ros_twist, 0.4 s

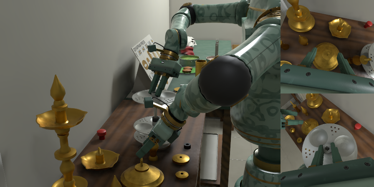R 416 26 205, 29 50 -82, 86 -51 -1, 21. L 400 273 116, 64 -4 -77, -7 -100 -1, 60. Base. Camera 186 1117 593, 24 -91 -33, -97 -24 -4

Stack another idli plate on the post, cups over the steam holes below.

right_twist: {linear: {x: 0.000, y: -0.001, z: -0.135}, angular: {x: 0.00, y: 0.00, z: 0.00}}
right_gripper: {position: 0.012}
left_twist: {linear: {x: 0.000, y: 0.000, z: 0.000}, angular: {x: 0.00, y: 0.00, z: 0.00}}
left_gripper: {position: 0.060}
cmd_vel: {linear: {x: 0.000, y: 0.000}, angular: {z: 0.000}}
